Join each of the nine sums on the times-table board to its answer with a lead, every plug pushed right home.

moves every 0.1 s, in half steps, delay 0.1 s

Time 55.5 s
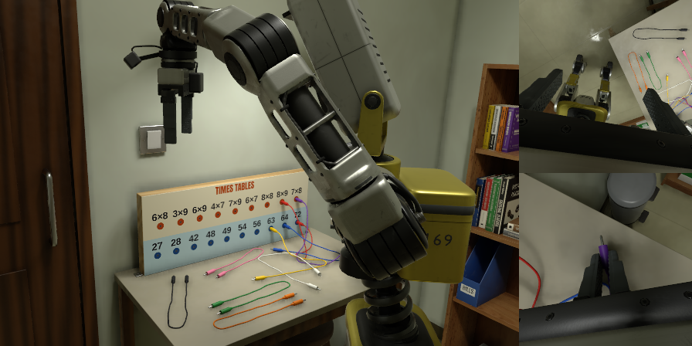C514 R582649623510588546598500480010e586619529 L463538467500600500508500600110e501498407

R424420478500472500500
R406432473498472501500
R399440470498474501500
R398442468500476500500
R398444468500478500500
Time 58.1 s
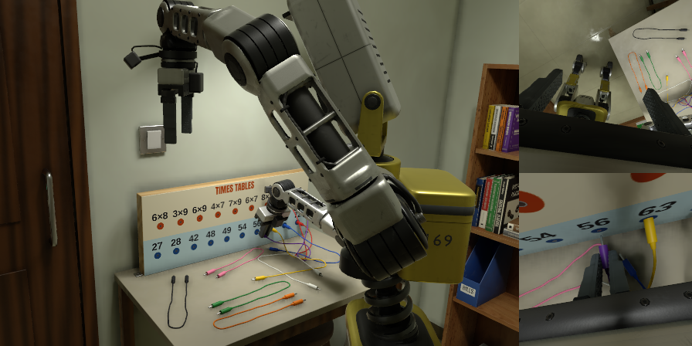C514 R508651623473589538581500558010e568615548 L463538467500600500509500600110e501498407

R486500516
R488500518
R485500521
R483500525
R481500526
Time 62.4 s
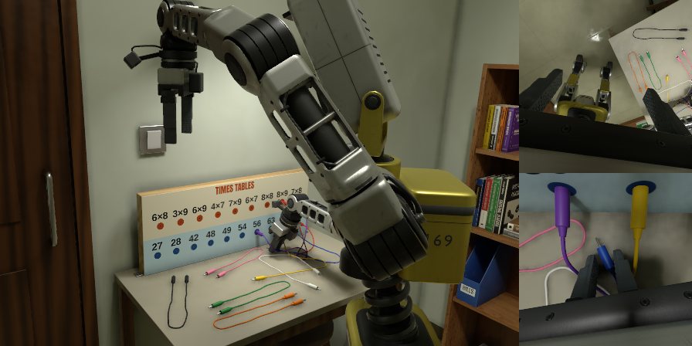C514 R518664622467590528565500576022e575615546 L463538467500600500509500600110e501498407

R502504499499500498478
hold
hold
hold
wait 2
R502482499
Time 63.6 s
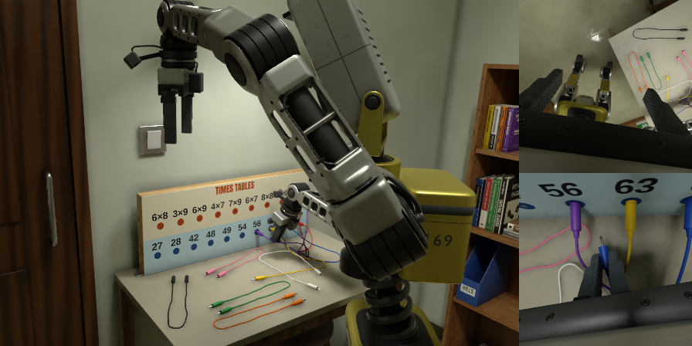C514 R519651622470591530570500571010e577613547 L463538467500600500509500600110e501498408

R506412506500522500500
R504412509500520500500
R496426517500514500500
R488448522
R489474516500502500500
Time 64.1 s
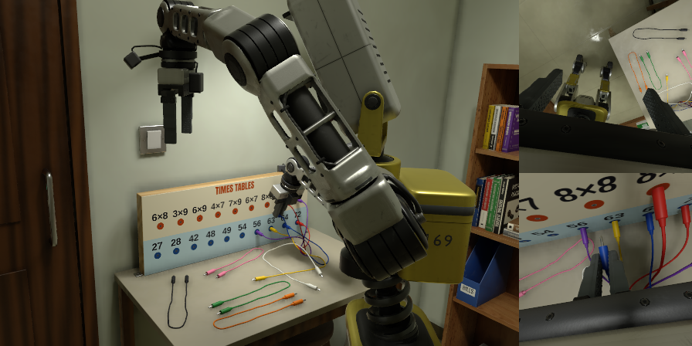C514 R520629624475591535581500559010e574608555 L463538467500600500509500600110e501498408

hold
R500500500
hold
hold
R494500509
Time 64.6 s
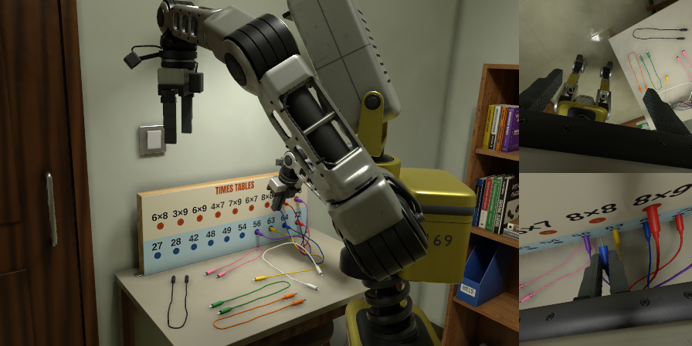C514 R519627626475591535581500558010e574607555 L463538467500600500509500600110e501498407

R488500518
R484498520
R486500519
R488500518
R489498516501500502500
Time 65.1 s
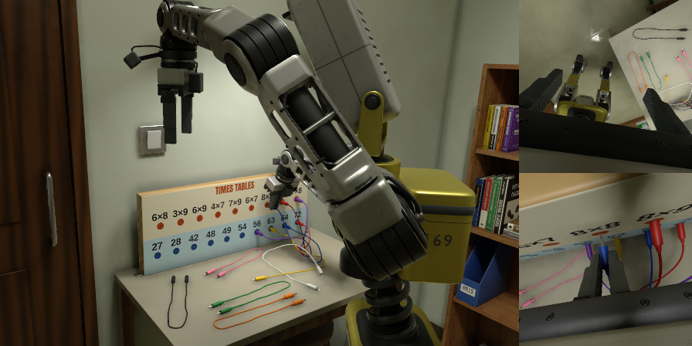C514 R516627630476591534581500558011e570604559 L463538467500600500509500600110e501498407

R486500519
R485500521
R484500523
R484500523
R485500524
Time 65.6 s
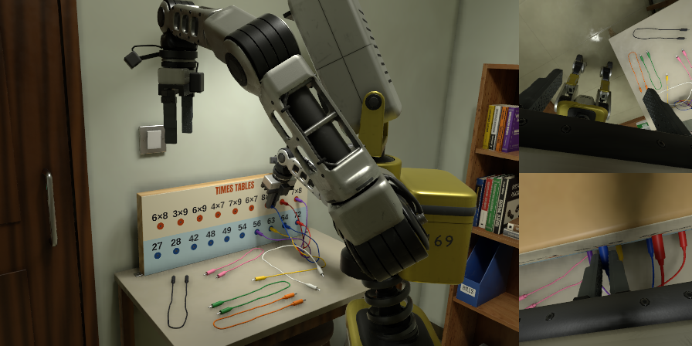C514 R514627633476591533581500558011e568602561 L464537466500600500509500600110e501498407

R485500521
R493500512
R500500500
R502498499
R502498499
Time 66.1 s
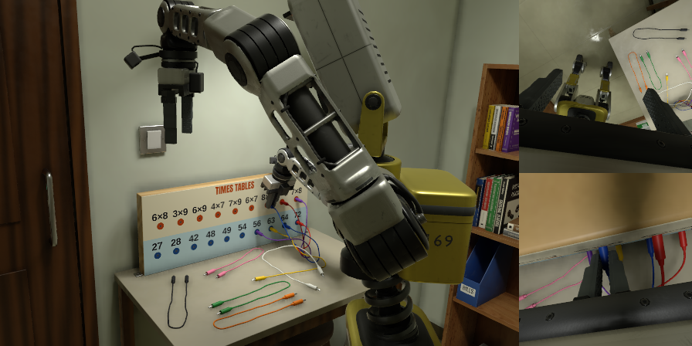C514 R514627633476591534581500558010e569603560 L463538467500600500508500600110e501498408

hold
hold
R499498498500500500515
hold
hold
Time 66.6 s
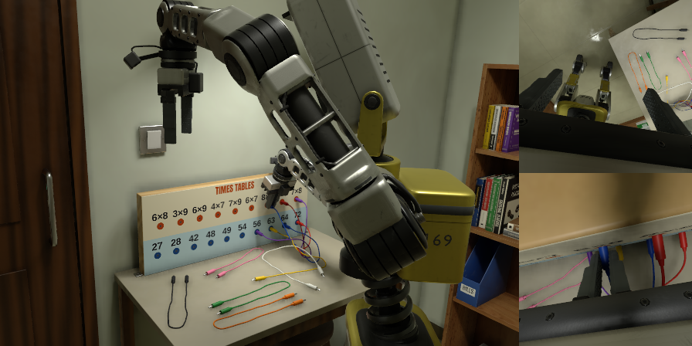C514 R514627633475590534581500558025e569603560 L463538467500600500509500600110e501498408

hold
hold
hold
R508484490500492500500
R516470477500480500500
R521470470501462502500
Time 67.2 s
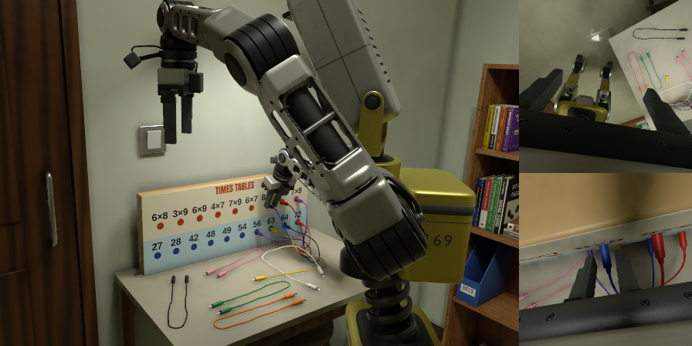C514 R515625631474590534579500562025e571603560 L463538467500600500509500600110e501498407

R523482466501446502500
R523492466500438500500
R522496467500438500500
R522500467500438500500
R522502467500438500500
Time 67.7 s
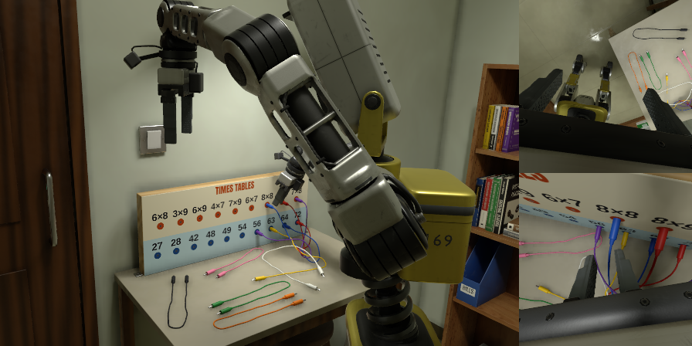C514 R521621622460590517539500592025e578603558 L463538467500600500509500600110e501498407

R523502469500438500500
R523502469501436502500
R524504468501436502500e529472508
R524506468500438500500e539458513
R525506469500438500500e534452516
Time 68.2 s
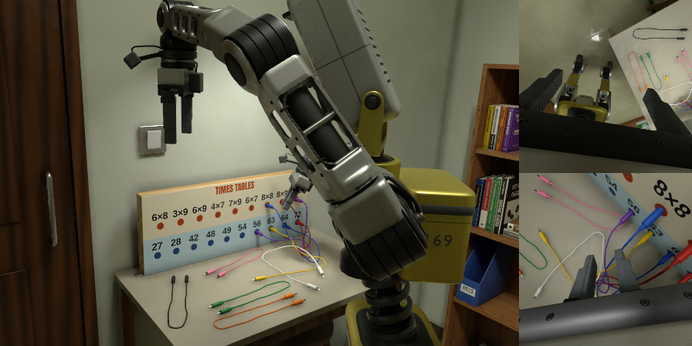C514 R527622613456590492482500598025e586596559 L463538467500600500509500600110e501498407

R525506469498436501500e527452516
R527506468498436501500e516462514
R528506470500438500500e505476511
R528506470500438500500e499482510
R528506470498436501500
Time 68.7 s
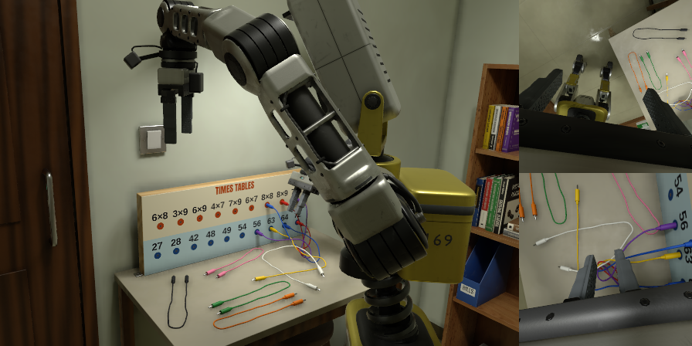C514 R534623605467589469431500572025e589588562 L463538467500600500509500600110e501497407

R529506472498436501500
R529506474500436500500
R530506476500438500500
R530506476500438500500
R528508477500436500500e504482507
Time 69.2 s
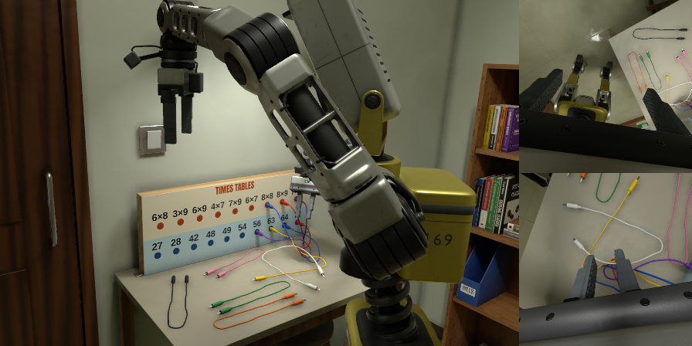C514 R542625598490589455402500522025e589584564 L463538467500600500509500600110e501497407

R526510481497436499500e504474509
R520514490497438499500e496476512
R513520499500442500500e490480514
R503534505500460500500
R495542508500480500500
